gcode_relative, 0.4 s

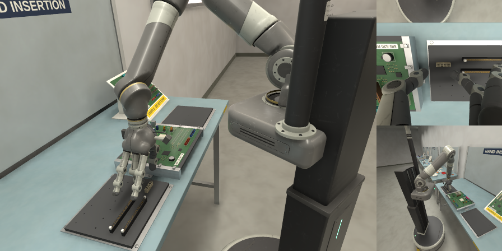R 310 380 74, 0 -1 -100, -52 86 -1, 52, tips 0 -39 176, 30 122 159, 0 37 178, -30 124 157. Base. Camera -322 658 575, 72 -53 -45, -61 -79 -6

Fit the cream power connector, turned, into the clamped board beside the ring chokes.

G91 G1 X-11.4 Y6.3 Z-18.7 A-0.1 B-0.2 C2.7 S52.3
